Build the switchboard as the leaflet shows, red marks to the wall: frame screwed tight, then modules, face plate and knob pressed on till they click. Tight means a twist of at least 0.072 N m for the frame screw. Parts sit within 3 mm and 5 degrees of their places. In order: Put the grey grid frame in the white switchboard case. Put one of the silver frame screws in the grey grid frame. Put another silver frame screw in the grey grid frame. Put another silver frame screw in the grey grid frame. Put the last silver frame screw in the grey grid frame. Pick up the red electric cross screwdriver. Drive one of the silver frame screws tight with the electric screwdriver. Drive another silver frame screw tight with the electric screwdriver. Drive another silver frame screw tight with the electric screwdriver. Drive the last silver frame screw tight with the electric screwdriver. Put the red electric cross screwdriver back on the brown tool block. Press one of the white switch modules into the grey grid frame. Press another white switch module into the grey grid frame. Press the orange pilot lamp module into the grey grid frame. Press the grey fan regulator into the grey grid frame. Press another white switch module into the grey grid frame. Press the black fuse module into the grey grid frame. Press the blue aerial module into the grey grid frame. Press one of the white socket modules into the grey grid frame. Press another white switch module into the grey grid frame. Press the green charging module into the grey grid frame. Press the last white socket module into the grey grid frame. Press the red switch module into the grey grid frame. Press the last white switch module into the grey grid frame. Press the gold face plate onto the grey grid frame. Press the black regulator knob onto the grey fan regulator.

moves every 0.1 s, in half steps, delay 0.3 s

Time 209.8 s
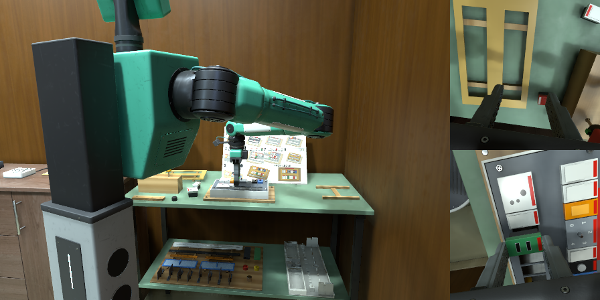C511 R510594561500600500514501599044e571526492 L436578623500600500485500401056e350512587

hold
R502504500500502500500
R502510500
R502518500
R501520498
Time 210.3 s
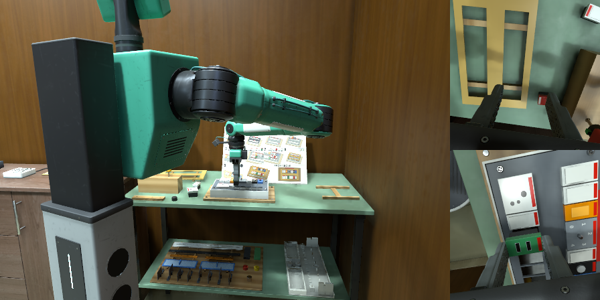C511 R509594561500600499514501599044e571526492 L436578623500600500485500401056e350512587

R501522498
R501524496502500500500
R499528496
R499534496
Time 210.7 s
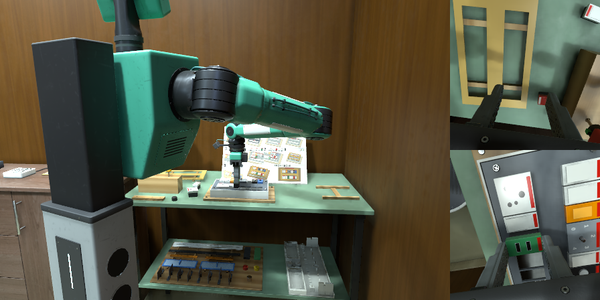C511 R510598561500600499515501599044e570528492 L436578623500600500485500401056e350512587

R500528498
R500522498
R500510498
R500500498
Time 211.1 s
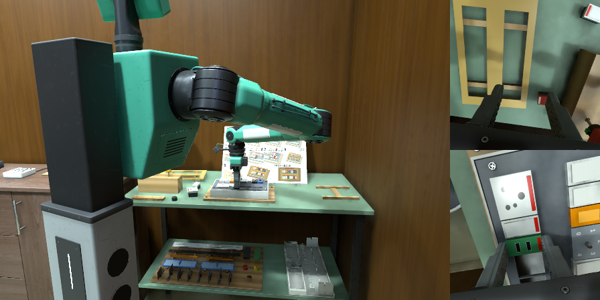C511 R510602561500600500515500599044e569531492 L436577623500600500485500401056e350512587

R499498496
hold
hold
hold
